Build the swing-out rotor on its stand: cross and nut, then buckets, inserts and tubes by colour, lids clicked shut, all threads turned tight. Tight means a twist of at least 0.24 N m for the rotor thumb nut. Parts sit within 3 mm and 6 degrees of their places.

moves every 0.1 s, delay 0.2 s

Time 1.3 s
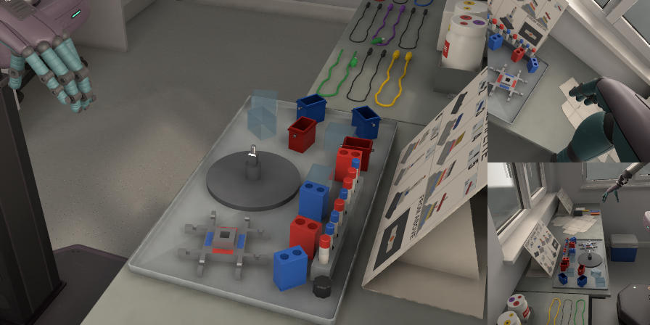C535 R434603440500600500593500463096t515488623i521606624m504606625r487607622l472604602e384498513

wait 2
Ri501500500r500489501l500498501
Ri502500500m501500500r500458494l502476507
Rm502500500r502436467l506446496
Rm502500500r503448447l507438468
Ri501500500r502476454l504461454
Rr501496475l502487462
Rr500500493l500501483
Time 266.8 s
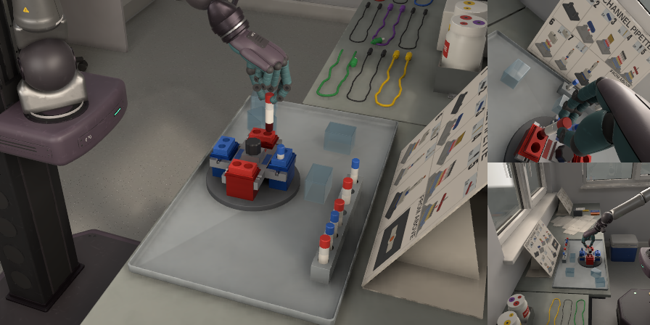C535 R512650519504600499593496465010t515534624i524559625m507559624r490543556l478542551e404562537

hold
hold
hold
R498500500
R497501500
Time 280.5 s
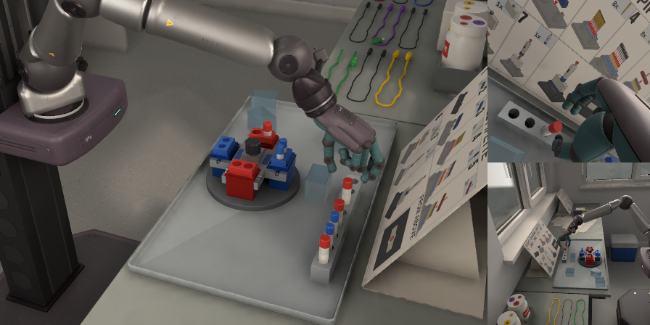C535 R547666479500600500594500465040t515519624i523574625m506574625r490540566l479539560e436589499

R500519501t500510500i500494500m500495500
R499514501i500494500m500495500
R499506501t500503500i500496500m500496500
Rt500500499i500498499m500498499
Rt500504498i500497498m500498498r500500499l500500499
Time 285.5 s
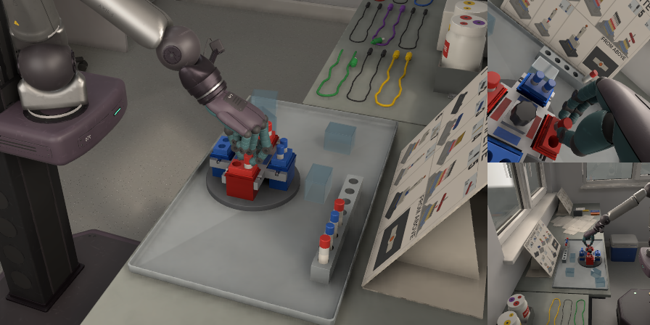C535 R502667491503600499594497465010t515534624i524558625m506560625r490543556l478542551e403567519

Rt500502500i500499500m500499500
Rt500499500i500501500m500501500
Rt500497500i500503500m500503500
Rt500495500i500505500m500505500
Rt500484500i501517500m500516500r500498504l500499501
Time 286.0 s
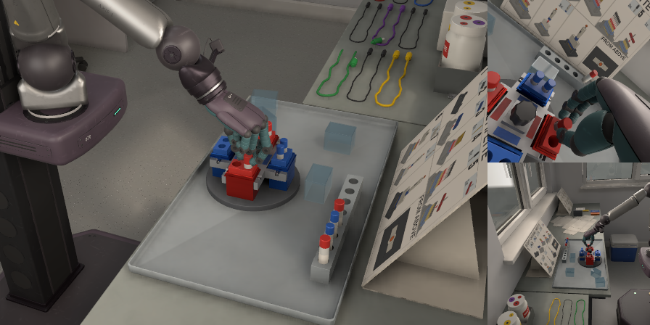C535 R502667491503600499594497465013t515532624i524560625m506561625r490543556l478542551e403567519

Rt500487500i500514500m500513500r500499503l501498505
Rt500491500r500498507l500499504
Rr500500504l500499503
Rr500499503l500500502
R499498500r500500502
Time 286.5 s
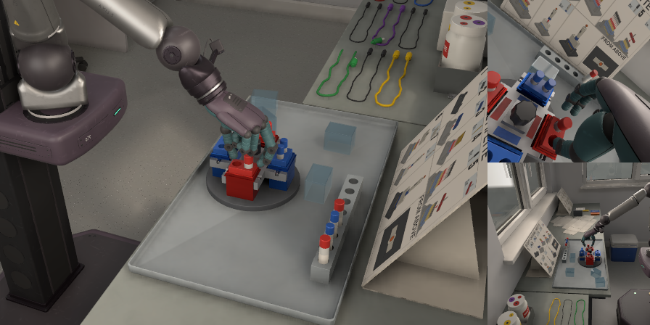C535 R502667491503600499594497465042t515519624i524575625m506575625r490541562l478540555e403567519

R499491500l500500502
R500482499r500500502
R505476493500502501500r500500502l500500502
R512476484500504501500
R523486471500506501500r500499501l501500501
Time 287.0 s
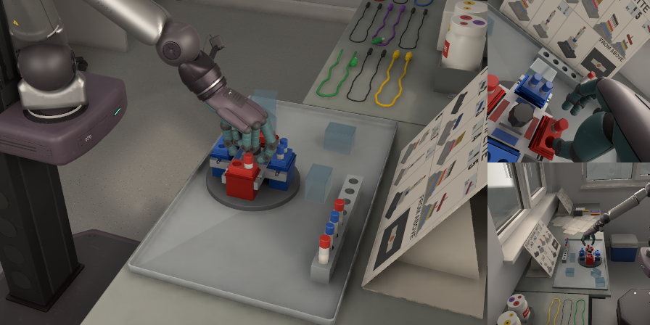C535 R502663491503600499593497464042t515518624i524575625m506576625r490541565l478540558e401566520

R533497459500507501500r500499501l501500501e527516470
R539506450500508501500e536523462
R543510446501509501500
R543511445500510500500
R544511445500510500500
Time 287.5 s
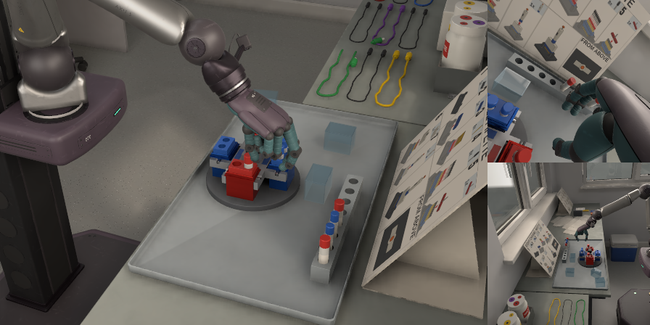C535 R515661474501600499589499455042t515518624i524575625m506576625r490540566l479540559e411573509

R542510447500509500500
R540510449500509500500
R533508458500507500500
R525506468499506500500
R514503482
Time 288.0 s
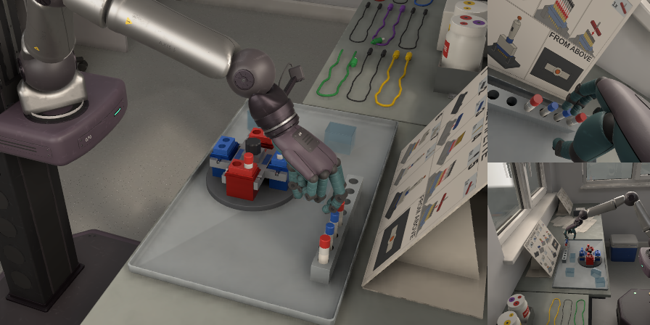C535 R532665453500600501583500444042t515518624i524575625m506576625r490540566l479540559e428587497

hold
R501499498
hold
hold
hold
hold
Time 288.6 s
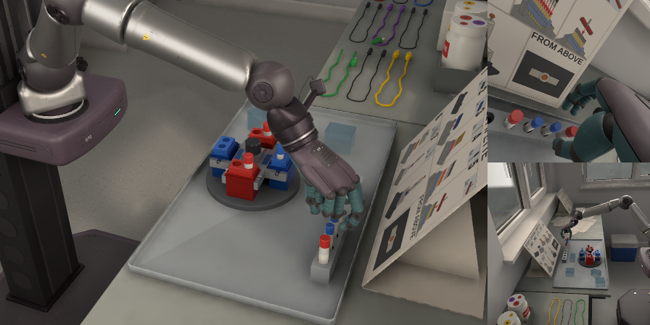C535 R535666448500600500581500442042t515518624i524575625m506576625r490540566l479540559e432590495

hold
R500499501
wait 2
R499504501t500505500i500496500m501496500
R499510501
R499517501i500496500m500496500e502507494
R499520501t500504500i500496500m500496500e503508493
Ri500496500m500496500e502506495
R499506501t500503500i500496500m500496500
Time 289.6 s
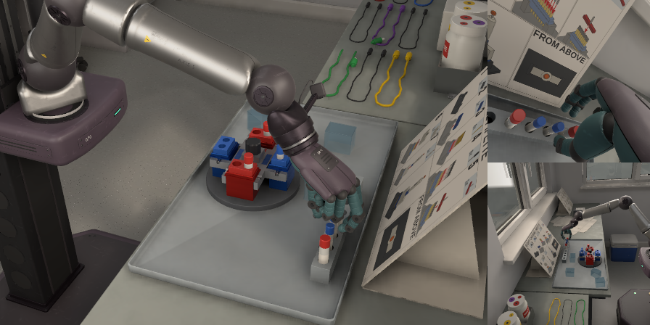C535 R536670448500600500581500442033t515523624i524571625m506571625r490540566l479540559e433592494

Rt500504500i500496500m500496500
Ri500496500m500496500
Rt500504500i500496500m500496500
Rt500504500i500496500m500496500
Rt500504500i500496500m500496500
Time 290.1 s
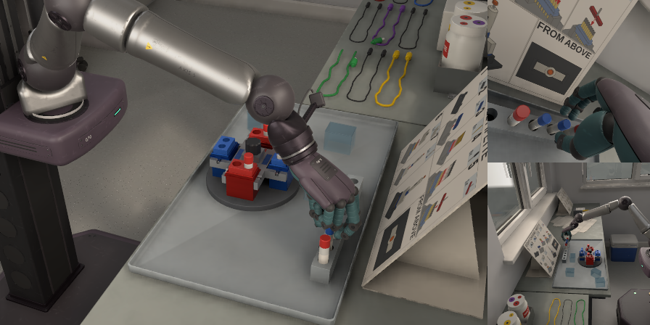C535 R535672448500600500581500442022t515528624i524565625m506565625r490540566l479540559e433592494

Rt500504500i500496500m500496500
Rt500504500i500495500m500496500
R499498500t500504500i500495500m500496500
R499491500t499504500m500496500
R499480500t500502500i500499500m500499500
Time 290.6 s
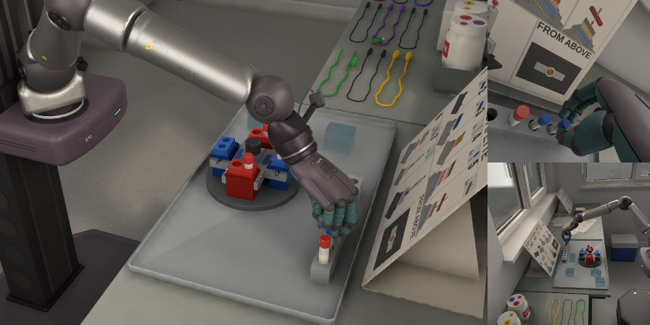C535 R535672448500600500581500442010t516534624i524559625m506559625r490540566l479540559e433592494

R499464501t500506498i499498499m500498499r500500498l500500499
R497452504t501511496i499496498m499497498r500500497l500500497
R491449513m499496497
R483453524t501511496i499494498m500494497r500500497
R474465538t501509497r500500497l501501498
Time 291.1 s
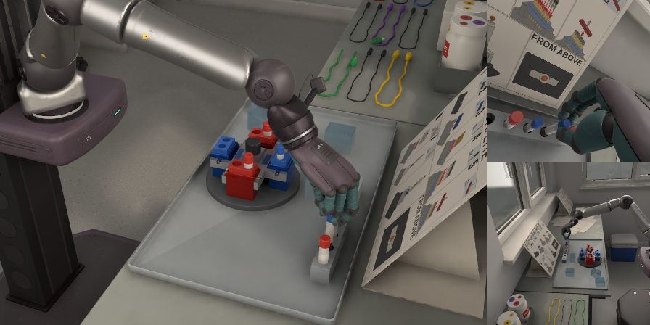C535 R535661449500600499581499442007t516536624i524557625m506558625r490540564l479540558e430588497

R466475547500500499500m500494498l501501498
R462483554r500500497l501501498
R460486556500500499500t500510497r500500497l500500498e462465543
R460487558e463469546
R459488557499500500500r500501497l500500498e463472550
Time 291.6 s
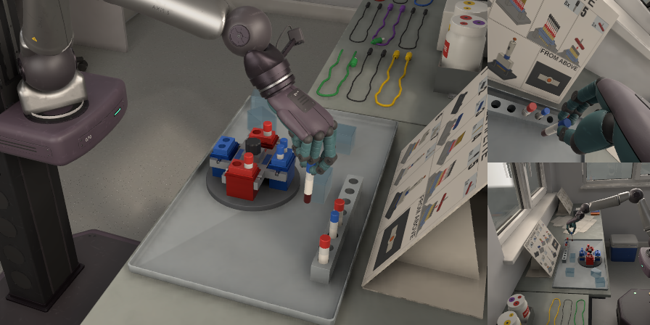C535 R524648465501600499581498442006t516536624i524556625m506558625r491540560l479541554e417573511

R459488558
R459488557499500500500
R460487557r499501499l500501499
R460488557500500499500
R461490556
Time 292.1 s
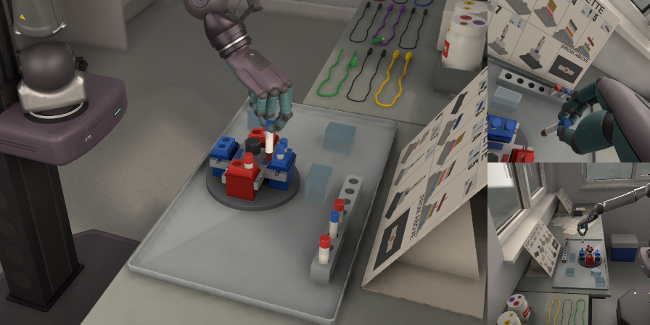C535 R508643489502600498581497442006t516536624i524556625m506558625r491541557l479541552e403562535

R463495553r500502499
R469508543
R477520532
R486527519
R493525509
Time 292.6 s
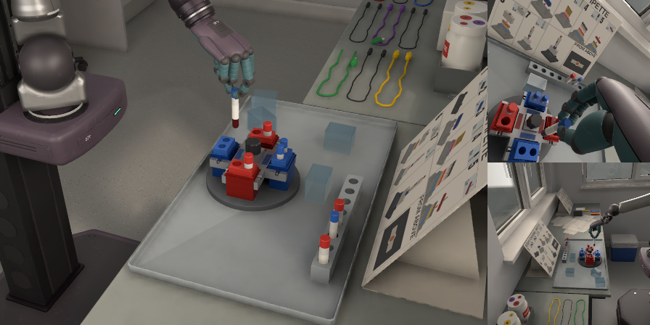C535 R494642511503600497581496442006t516536624i524556625m506558625r490543556l478542551e393562564

R497517503
R498509500500500500500
hold
hold
hold
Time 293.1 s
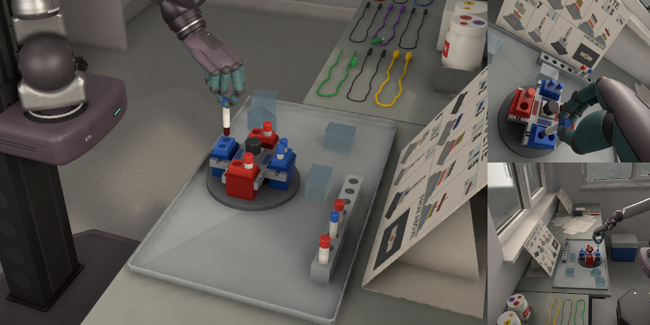C535 R491650514503600498581496442006t516536624i524556625m506558625r490543556l478542551e393562564

hold
hold
R500500499
R500500498
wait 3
R498501500499500499500
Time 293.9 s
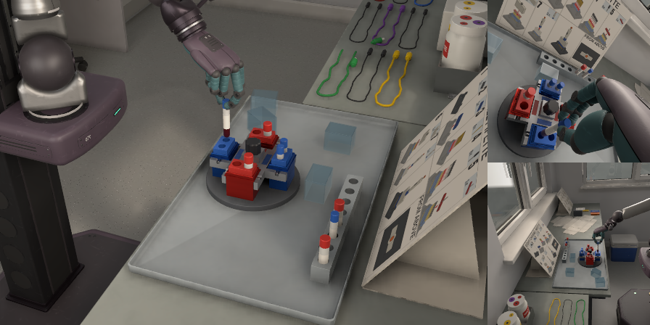C535 R491650514503600497581496442006t516536624i524556625m506558625r490543556l478542551e394562564

R498503501498500499500
R498507502
R499511501
R499519500t499510497
R499525499e510498487
R499528499e512498483
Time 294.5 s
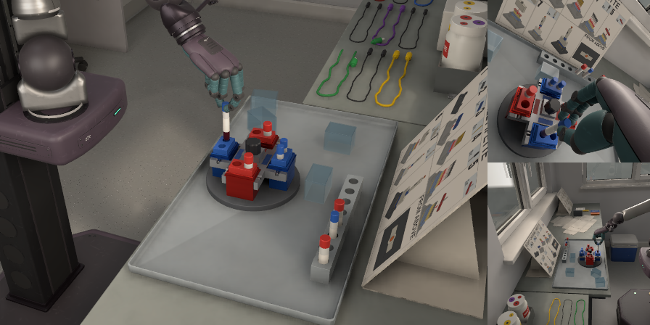C535 R491654514504600496581494442006t516536624i524556625m506558625r490543556l478542551e394562563

R498528500e510497473
R498525501e503497456
R498520501501499500500e496500437
R500514500500499499500e493504432
Re494505449
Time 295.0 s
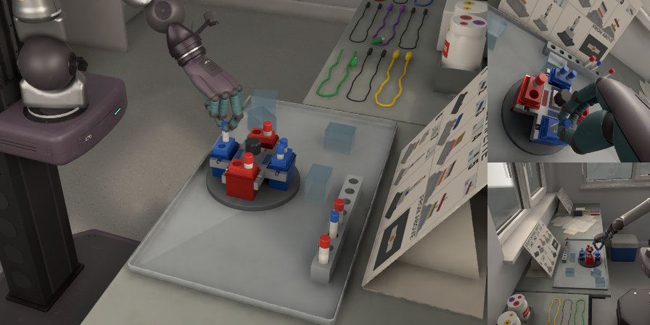C535 R490665515503600496581495442006t515536624i524556625m506558625r490543556l478542551e397561549

hold
hold
R500500500
hold
hold
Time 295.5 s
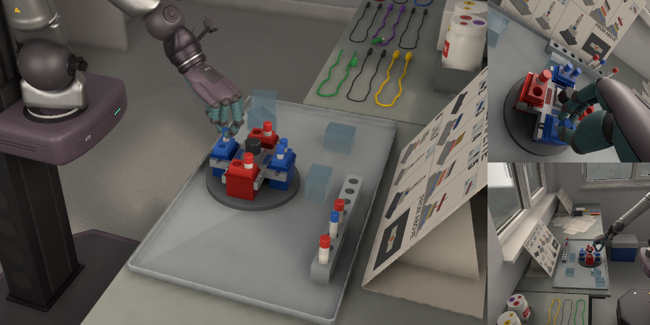C535 R491667514504600496582494442006t515536624i524556625m506558625r490543556l478542551e395562537

hold
Rt500509498i499496499
Rt500504499i500498499m500497499
Rt500499500i500501500m500501500
Rt500497500i500503500m500503500
Rt500496500i500505500m500505500
Rt500487500i500514500m500513500r500499502l500499502
Rt500485500i500517500m500515500r500498506l500499503
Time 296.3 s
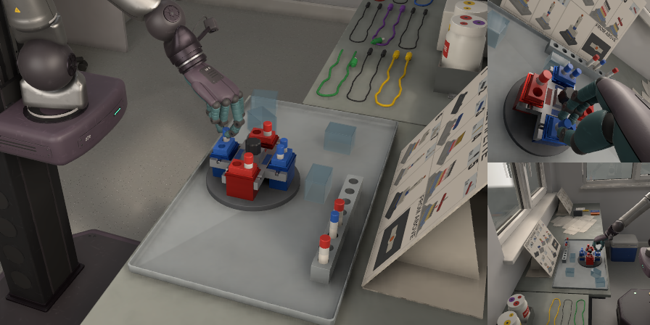C535 R491667514504600496582494442010t515534624i524558625m506560625r490543556l478542551e395562536

Rt500488500i500513500r500499505
Rr500499503l501498505
Rr500498504
Rl500499504
R499494499r500499503l500500502
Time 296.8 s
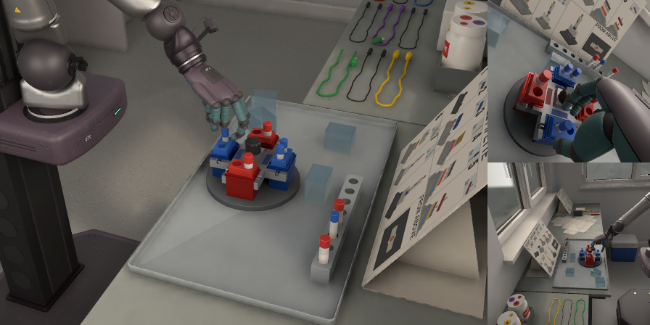C535 R491667514504600496582494442041t515519624i524575625m506575625r490541561l479540556e395562536

R500486499r500500502l500500502
R504477494
R509471487r500501501
R517475478501500500500
R523485471e509509461
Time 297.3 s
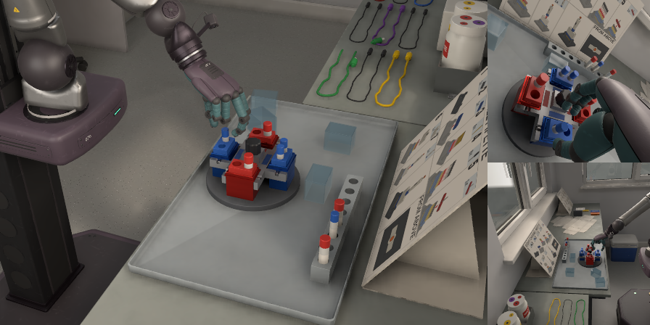C535 R492662514504600495582494442042t515518624i524575625m506575625r490540565l479539560e392562535

R528496466501500501500e520513453
R534504459501500501500e527519444
R539508452e532525441
R542510448501501501500e535530442
R543511447e535533446
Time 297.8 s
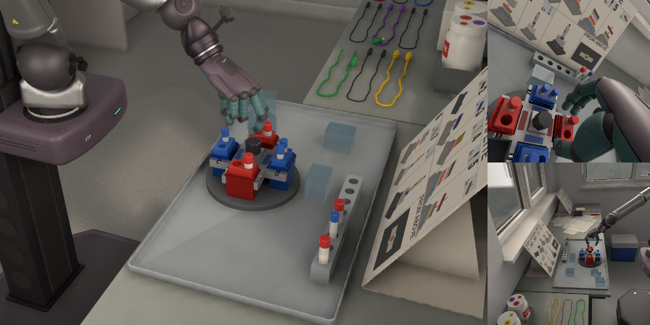C535 R502658500503600497582496442042t515518624i524575625m506575625r490540566l479539560e399568515

R543510446500500501500
R543510446500500501500
R543509446
R542509447501500500500e535541466
R541508449501500500500e535542470
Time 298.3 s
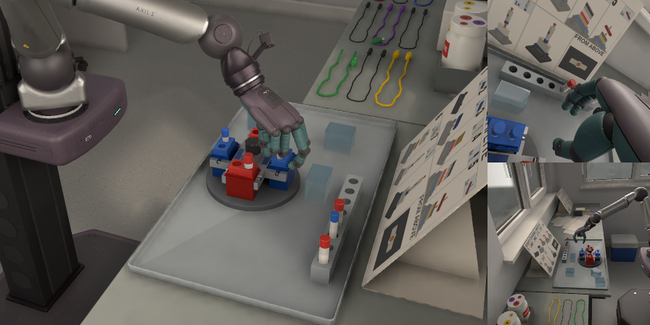C535 R520662478501600499582498442042t515518624i524575625m506575625r490540566l479539560e413583495

R538508452e534542475
R532506461e530535483
R524504471500500500500
R513501483
R506500492
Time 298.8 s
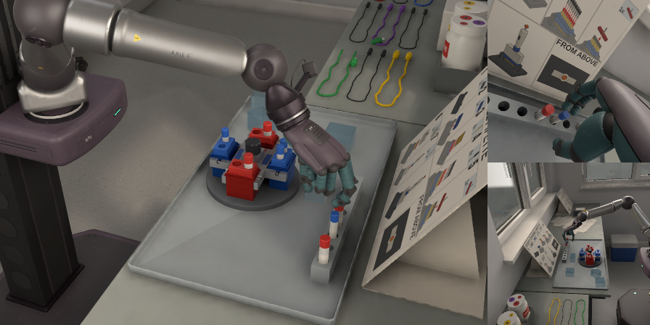C535 R536666459500600500582500442042t515518624i524575625m506575625r490540566l479539560e426599485

hold
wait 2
R499499501
hold
R499498502
R499498502
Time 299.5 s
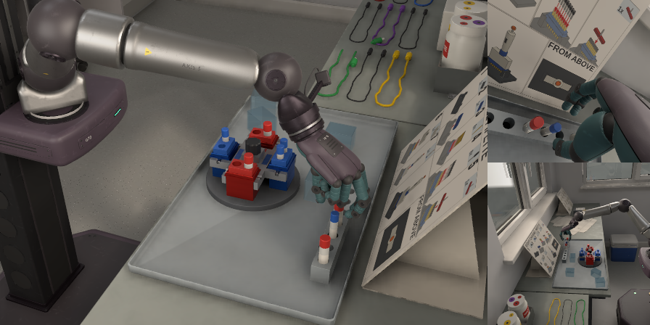C535 R538666456500600500582500442042t515518624i524575625m506575625r490540566l479539560e428600484

hold
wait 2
R499505501t500505500i500496500m500496500
R499511501
R499518501t500505500i500496500m500496500
R499519501t500504500i500496500m500496500
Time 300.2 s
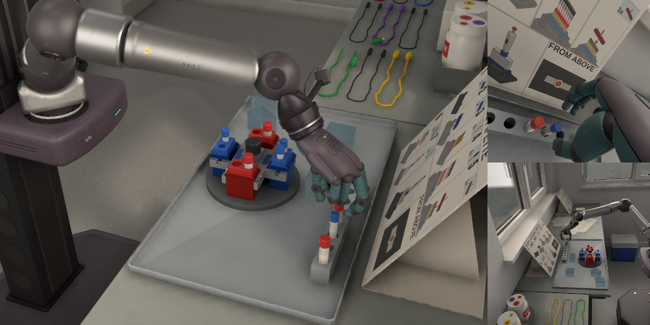C535 R538667456500600500582500442038t515520624i524573625m506574625r490540566l479539560e428600484

R499514501t500504500i500496500m500496500
R499506501t500504500i500496500m500496500
Rt500504500i500496500m500496500
Rt500504500i500496500m500496500
Rt500504500i500496500m500496500
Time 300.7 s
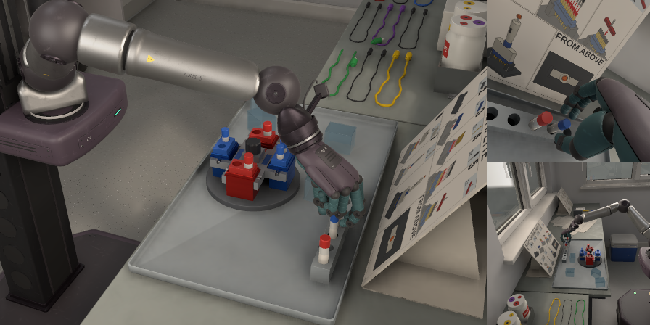C535 R538672456500600500582500442026t515527624i524567625m506568625r490540566l479539560e428601484

Rt500504500i500496500m500496500
Rt500504500i500496500m500496500
Rt500504500i500496500m500496500
Rt500505500i500496500m500496500
R500497500t500505500i500496500m500496500
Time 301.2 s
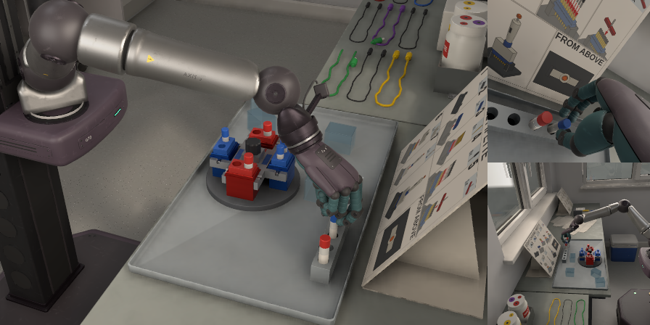C535 R538672456500600500582500442014t515532624i524561625m506561625r490540566l479539560e428601484

R500490500t500502499i499499500m500499500
R499479501t500506498i499498499m500498499r500500499l500500498
R498462502t501510496i499496498m500496497r500500497l501500497e496491504
R496449504t501510496e493486507
R489442511t501510497i499495499m500495498r500500497l501501497e486479510
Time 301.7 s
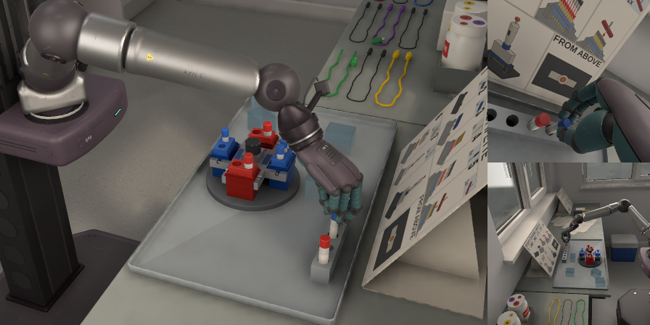C535 R538669456500600500582500442008t515536624i524559625m506559625r490540565l479539559e428600485

R480444520499501499500r500500497e477471514
R468456533l500500498
R459469543499500499500t500509497i499495498r500500497l500500498
R453482549
R451489551500500499500r500501497l500501498e453462532
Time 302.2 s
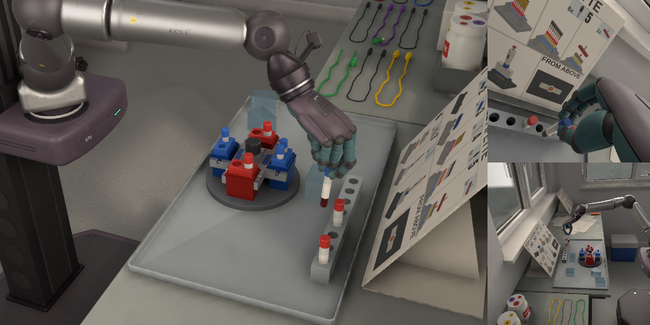C535 R532648463501600499581499442006t516537624i524558625m506558625r490540561l479540555e417587491

R450493552e454465537
R449495553500500499500e455467542
R449495553r499501498l500501498e455469549
R449495553e456472553
R450496552500500500500e455481545
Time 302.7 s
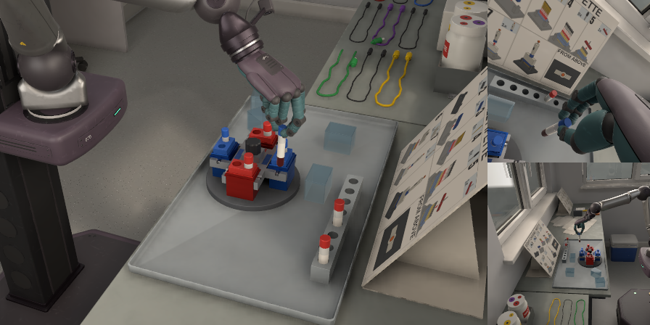C535 R512643484503600498581496442006t515537624i524558625m506558625r491541558l479540553e398572508

R451498550e454492529
R457506543499500500500r500502499e460499516
R466514534e470505502
R478520522e484506493
R489521512
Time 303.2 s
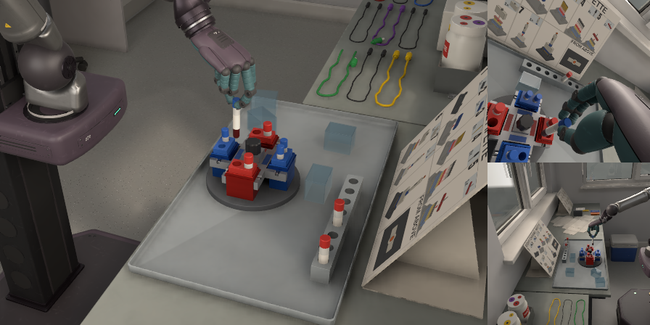C535 R493643504503600497581495442006t515537624i524558625m506558625r490543556l478541551e381568521

R495515505
R499508502
hold
hold
hold
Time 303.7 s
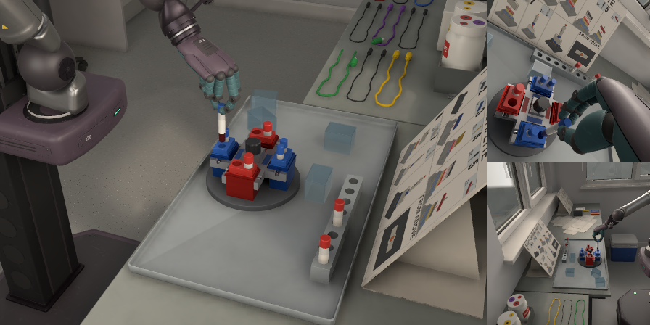C535 R489650509503600497581495442006t515537624i524558625m506558625r490543555l478541551e380568519

hold
R499500500
R498501500500500499500
R497502501500500498500
R497505501
R498509501
R499516501499500499500
